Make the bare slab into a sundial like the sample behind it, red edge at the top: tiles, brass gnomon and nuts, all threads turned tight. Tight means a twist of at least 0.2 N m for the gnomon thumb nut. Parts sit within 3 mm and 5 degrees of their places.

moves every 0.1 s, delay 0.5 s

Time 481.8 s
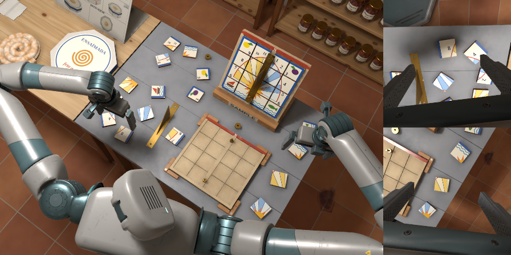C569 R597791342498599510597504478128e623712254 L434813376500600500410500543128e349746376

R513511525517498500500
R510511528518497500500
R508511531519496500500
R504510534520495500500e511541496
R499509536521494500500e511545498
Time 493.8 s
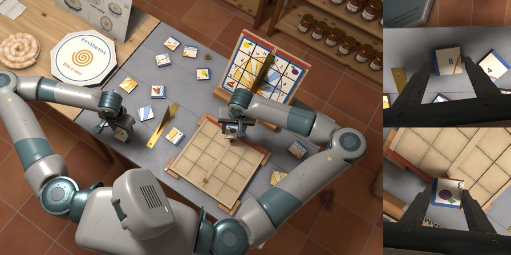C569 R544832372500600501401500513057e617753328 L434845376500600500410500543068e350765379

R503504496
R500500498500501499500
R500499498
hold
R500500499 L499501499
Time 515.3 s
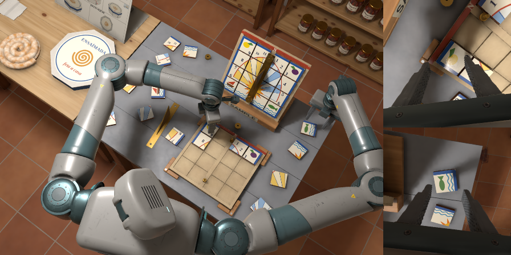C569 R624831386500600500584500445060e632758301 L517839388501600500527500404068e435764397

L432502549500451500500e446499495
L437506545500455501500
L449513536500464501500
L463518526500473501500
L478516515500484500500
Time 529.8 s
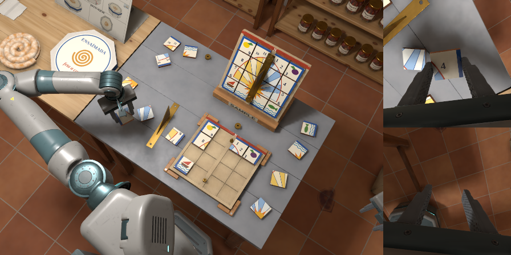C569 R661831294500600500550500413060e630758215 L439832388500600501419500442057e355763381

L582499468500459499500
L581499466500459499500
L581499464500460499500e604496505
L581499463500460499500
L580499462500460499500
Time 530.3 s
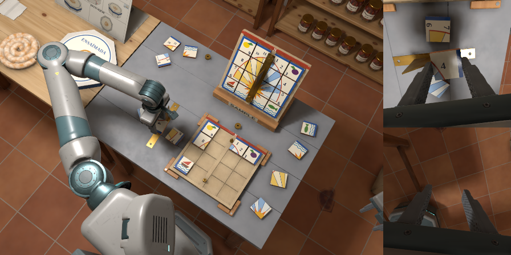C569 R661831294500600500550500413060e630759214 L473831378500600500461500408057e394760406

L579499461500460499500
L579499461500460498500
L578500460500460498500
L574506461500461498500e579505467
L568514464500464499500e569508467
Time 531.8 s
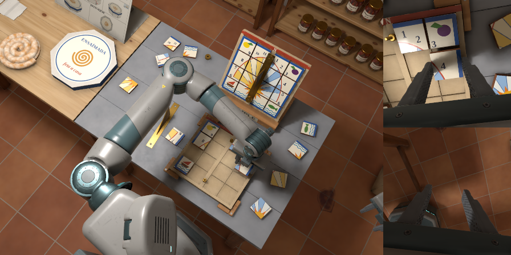C569 R662831293500600500550500413060e630759214 L555841342500600500583500445057e489764395

L498513500
L498511500
L498507500
L498504500500499500510
L499501500500499500507
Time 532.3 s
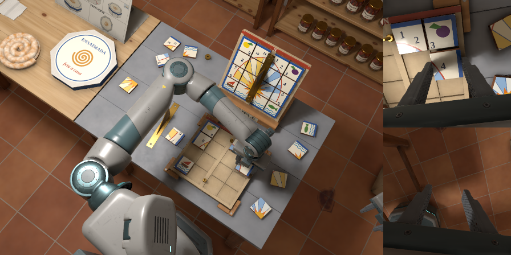C569 R662831293500600500550500413060e630759214 L555842342500600500584500445057e489765395

hold
hold
R498499501500501500508 L499498500
R496499506500508500500 L498492500
R493499514500517500500 L497484501500500500504
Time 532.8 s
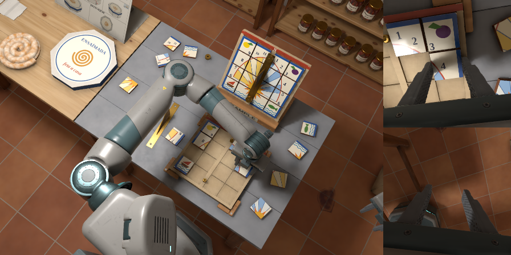C569 R662831293500600500550500413060e630759214 L555846342500600500584500445067e489768395

R488500527500532500500e503496525 L492473508500497500500
R484502539500546500500 L485465518500492500500
R480503548500557500500 L474466535500484500500
R477504553500563500500 L462473550500477500500
R477505556500567500500 L454483562500471500500
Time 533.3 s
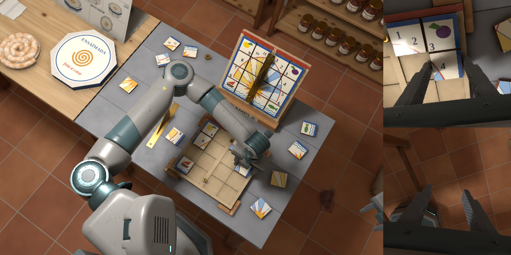C569 R661831294500600500548500412060e630759215 L555846342500600500584500446064e489768395

R476506557500568499500 L450491569500468500500e428494530
R476507556500568499500 L449496572500466500500e426498526
R477507556501568499500 L451498574500466500500e427499521
R477507556501569499500 L453499575500466500500e429499516
R477507556501569500500e490504556 L455500576500466500500
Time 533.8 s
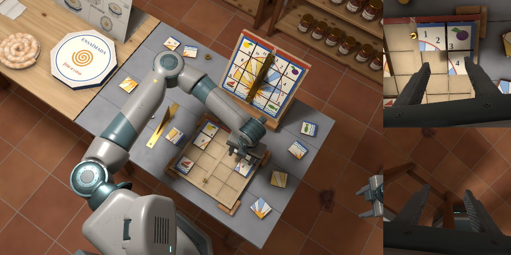C569 R656833308500600500489500401068e631758227 L548835351500600500591500458068e479761401

R477508556501569500500e487503557 L458499577500466500500
R477508556501569499500 L461498579500466501500
R477509556500568499500 L464499580500466501500
R477508556500568499500 L467499581501466501500
R477509556501568499500 L471499583501466500500
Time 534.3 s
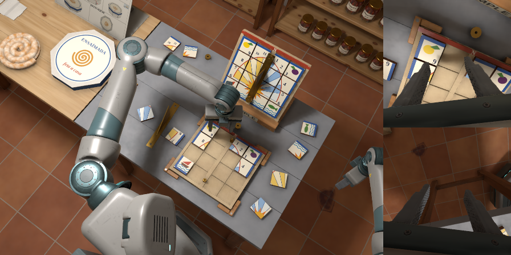C569 R647835329500600499418500442068e629758248 L531832377501600500600499498068e449759411

R477509556501569499500 L474499583501466500500
R478509556501569499500 L477499585501466500500e496500500
R478509555501568499500 L480499585501465500500
R479510552501565499500 L483501587501465500500
R480509548501560499500 L485504586502466500500
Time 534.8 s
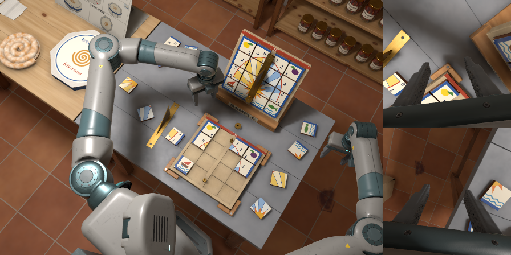C569 R637839354500600499409500542068e623760271 L513832411500600499588500548068e428760413

R484507538501548499500 L488511581502469500500
R488505527501535500500 L490518574502471500500
R493502515501521500500 L493527560502477500500
L495534545502482501500
L497529527502489501500
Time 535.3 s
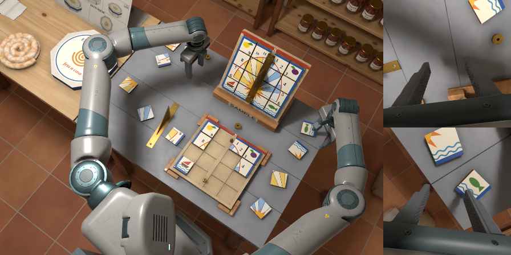C569 R628843376500600499481501598068e610763294 L504833446500600498555501583068e425760413

hold
L500507504
hold
L501500498
hold
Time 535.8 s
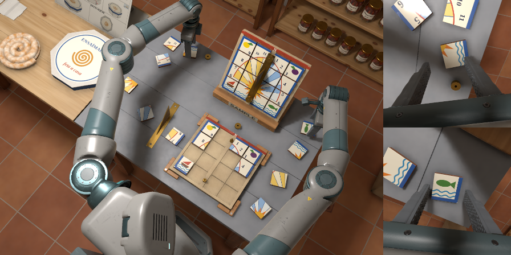C569 R624846388500600500528500596068e600766306 L499841474501600498520502598068e440766412

hold
hold
R499499497
R500499496 L501497497
R501499495 L501497496
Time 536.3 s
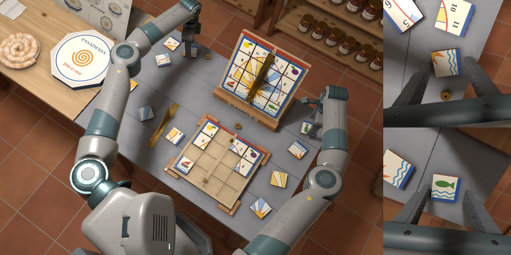C569 R624846388500600500529500596068e600766306 L498846478500600500515500599068e445769412

hold
hold
hold
R499499498 L500505498
L500511499
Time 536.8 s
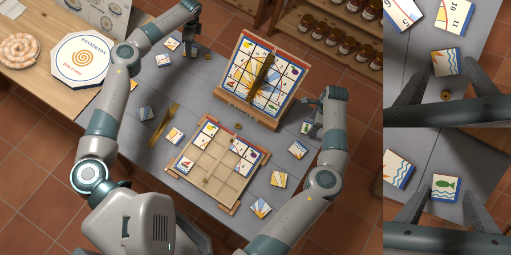C569 R624846388500600500529500596068e600766306 L499846478500600500515500599068e445769412

L500514498
L500512498
L500507498
L499503498500500500482
hold
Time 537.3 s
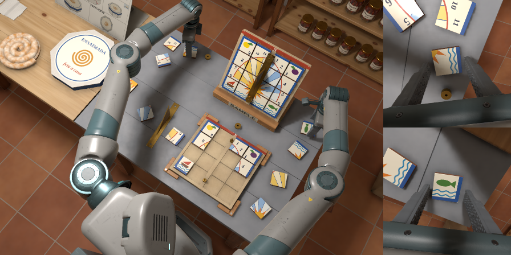C569 R624846387500600500529500596068e600766305 L499846477500600500516500599068e444769412

hold
hold
L500498498
L500491498500500500490
L500483497500501500500e503490499
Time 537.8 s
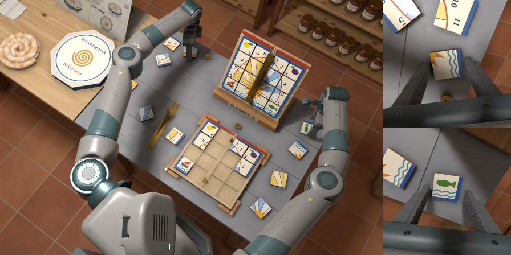C569 R624846387500600500529500596068e600766305 L499850478500600500516500599058e445772411

L500472488501507500500
L500467477501515500500
L502469460500527500500
L502477446499537500500
L503486433499547500500
L504492423499554500500e465495501
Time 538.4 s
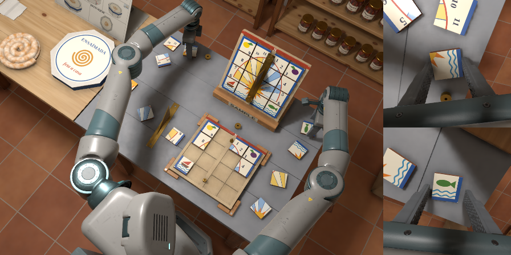C569 R624846387500600500529500596068e600766305 L499848477500600500516500599057e445771411

L504496416499558500500e470497499
L504498413499560500500e477498499
L504499411498561501500e484500499
L504499411498562501500e491500500
L504499411499562501500e498501500
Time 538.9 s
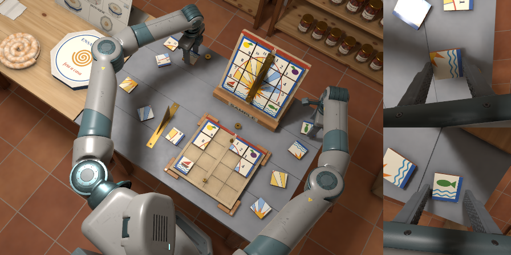C569 R624846387500600500529500596068e600766305 L501839460500600501557499582057e430764413

L504499412499562501500e503501501
L504499412499562501500e510501501
L504499412499563501500e517501501
L504499412499563501500e524501502
L505499412499562500500e531501501
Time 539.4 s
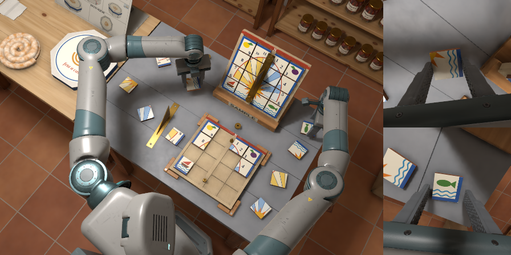C569 R624846387500600500529500596068e600766305 L503838426500600501599500514057e419763412

L505499412499562500500e540500500
L505499412499562501500e547500500
L504499412499562501500e556501497
L504499412499562501500e564501494
L504499415499560500500e569502489
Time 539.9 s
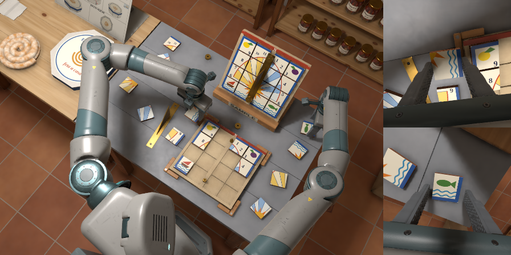C569 R624846387500600500529500596068e600766305 L505838392500600501575501434057e422762412

L504500419499557500500e572502485
L503504433499548500500
L502509449499536500500
L501509468499522500500
L500506482
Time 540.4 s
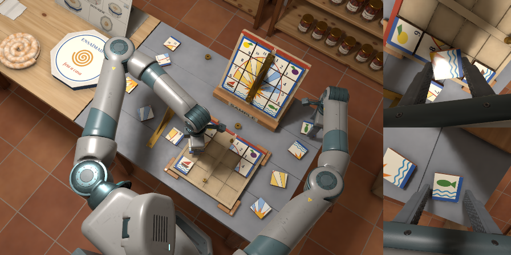C569 R624846387500600500529500596068e600767305 L508838358500600501500501400057e441762412

L499502492500505500500
L499500497
hold
L500499499500500500500
hold
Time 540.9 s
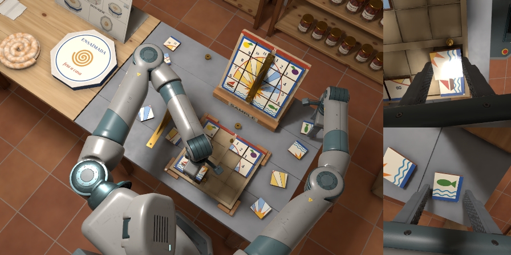C569 R624846387500600500529500596068e600766305 L509841336500600500448500415057e464764407

hold
L499499500
L498500501
hold
hold
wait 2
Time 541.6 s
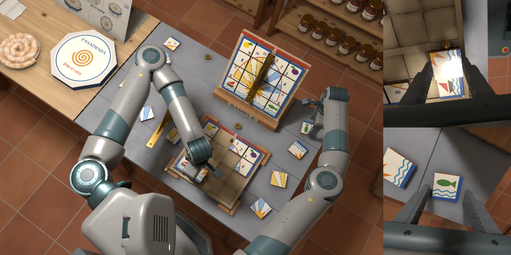C569 R624846387500600500529500596068e600766305 L509841335500600500445500416057e466765407

R497506499499500500500 L499505499
R495512499 L499510499
R494515499 L499513499
R496512499 L500511500
R498507498 L500507499
R499503498500501500482 L500503499500500500510
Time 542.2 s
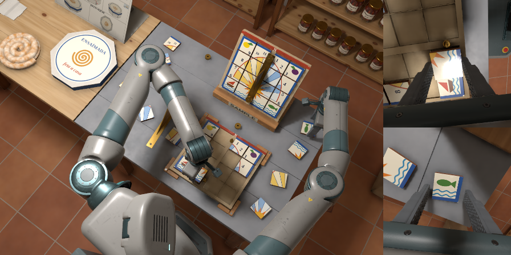C569 R624846387500600500529500596068e600766305 L509842335500600500446500416057e465765407

L500501499500500500507
hold
hold
R499498498 L499498499
R499491498501500500490 L499492499
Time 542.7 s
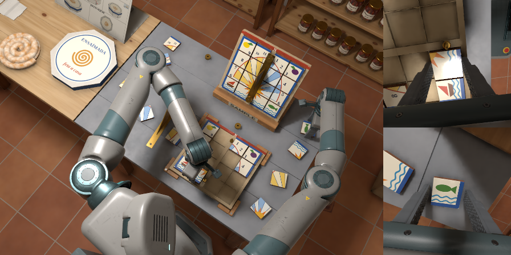C569 R623851387500600499529501596068e599769306 L509846335500600500446500416057e465768407

R498483498501498500500 L499485501500500500504
R494472494501492500500 L498481510
R487467489500482500500 L495481522
R476470481500467500500 L491486542500501500500
R467477473500453500500 L488491561
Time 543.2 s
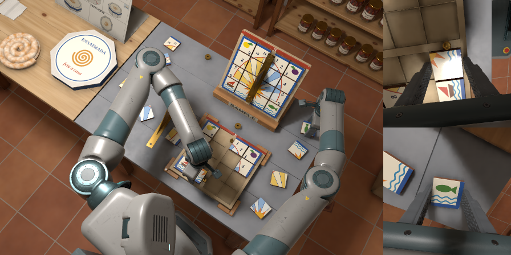C569 R623851387500600499530501595057e599769307 L509846335500600500446500416064e465769407

R459486467500442500500 L485496576
R455492463499435501500 L483498585501501500500
R452496461499432501500e519491471 L482499589
R452498460499430501500 L482499591501501500500e429495501
R452499460499430501500 L481499591501501500500
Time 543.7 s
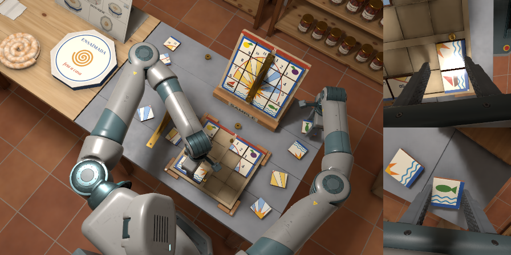C569 R620842385500600500513500599057e604763301 L508840342500600500445500416068e458763409

R452499460499430501500 L482499592
R452500460499430501500 L482500592501501500500
R452500460499430501500 L482500592
R452500460499429501500 L482500591502502500500
R452500461499429501500e504504492 L482499591e487500498
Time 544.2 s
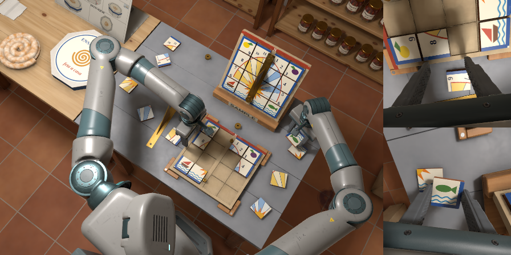C569 R603839371501600501433500574057e614757287 L501839374500600499444499417068e426762413

R452499461499429501500e503501493 L483499591e496499500
R452499461499430501500e502500496 L483499591501501500500e505499500
R452499461499430500500e502499497 L483499591501501500500
R453500460499430500500e499501502 L483499591
R453500461499431501500e499500503 L484499590502501500500
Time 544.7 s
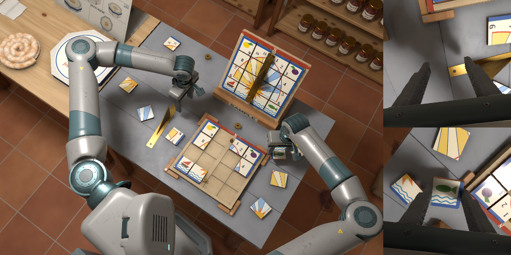C569 R584839355501600500401501487057e619756278 L494839411500600498443499418068e409761411

R454500462499432501500e496500508 L484499587
R458500465499438501500e496499509 L486501577502501500500
R462499468499444501500 L489502566
R464500470499448500500 L491505556
R464500470500447500500 L493511545502501500500
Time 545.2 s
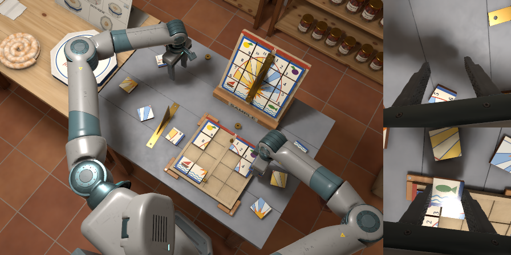C569 R566839340501600501455501411057e620755276 L486839448500600498441498419068e410761411

R464501470500447500500 L495518535
R469505473500454501500e490502516 L497516522
R477509479499465501500e491506514
R486508487499479500500 L501503502502500501500
hold
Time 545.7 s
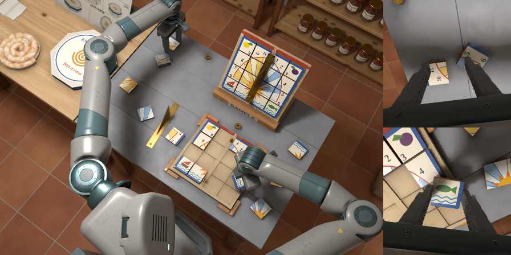C569 R549839326500600500537500407057e618755280 L480840478501600498441499420068e426764413

L501499498
R499500498
hold
hold
hold
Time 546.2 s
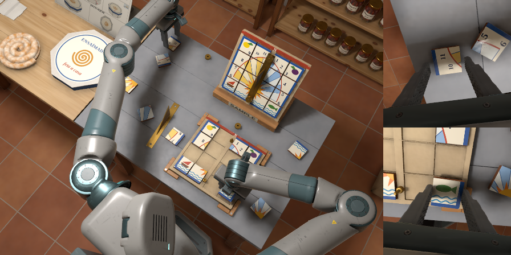C569 R538841317500600500582500443057e615756286 L478845488501600499440500420068e439769412

hold
L500498496
R501500500 L500497496
L500497496
hold
R500499499
hold
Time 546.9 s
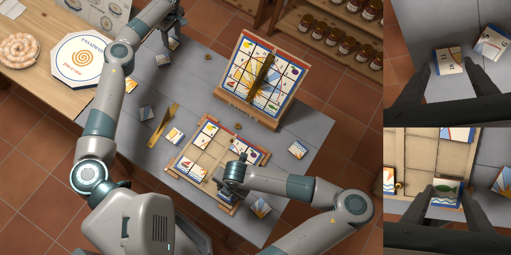C569 R538842316501600500584499446057e614757287 L478846488500600500440500420068e439769412

hold
R500504498 L500505497
R500510498 L499511498
R501512498 L499514498
R501511499 L500512498
R500507498
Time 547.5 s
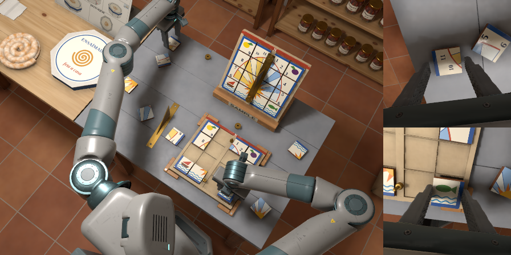C569 R538842317500600500584499446057e615757287 L478845488500600500440500420068e438768412

R500504498501500500510 L500502497500500500482
R500501498501500500507
hold
R500499499
R500498499 L500497497
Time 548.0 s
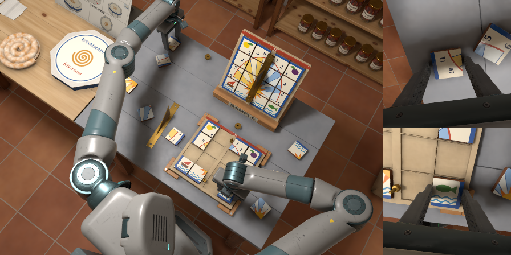C569 R538846317500600500584499446057e615759287 L478850488500600500440500420068e439771412

R500492499 L500491497
R501485499500501500504 L500482496500500500490
R505481500500508500500 L504469489
R510481502500517500500 L508461479
R519486504500530500500e511491481 L515462464e468476503
R527492507500542500500e513495476 L522468450500499500500e467478501
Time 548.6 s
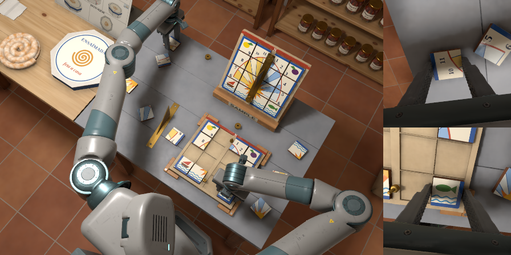C569 R538846316500600500584500446064e615760287 L478850488500600500440500420057e440771412

R534496509500553500500e515498471 L528479437e469483501
R539499511500561500500e515502470 L533488429e477490499
R542499511500565500500e514502469 L535494424499499500500e485495500
R543499511500567500500e513503470 L536497422e495496500
R544499511501567500500e511503472 L536498422499498500500e500497499
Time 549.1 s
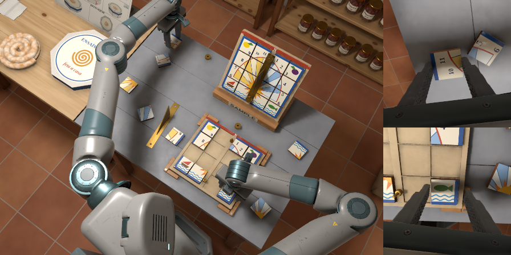C569 R541840317500600500575500433068e616756284 L481840483500600500440500420057e431765413

R544499512501568499500e510503475 L536498421e509498500
R544499512501568499500e508503477 L536499421e514498501
R543499512500568499500e508503479 L536499421498499499500e519498501
R543499511500568500500e505503483 L536499422
R543500511500567500500e505502484 L536499422498499500500
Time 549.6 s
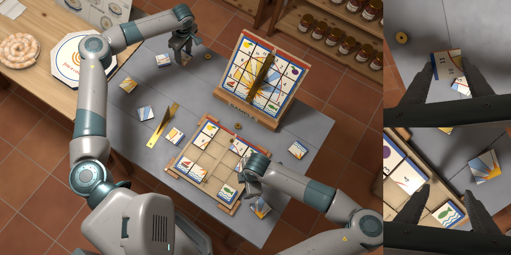C569 R556839322500600499503499400068e622756272 L494835457500600501441501419057e421760412

R542502511501565499500 L537499421499499500500
R539505511501561499500 L536499421499498500500
R532512508501550499500 L536499422
R524518506500537499500 L535499423e550498495
R514517503500523499500 L534501426499499500500
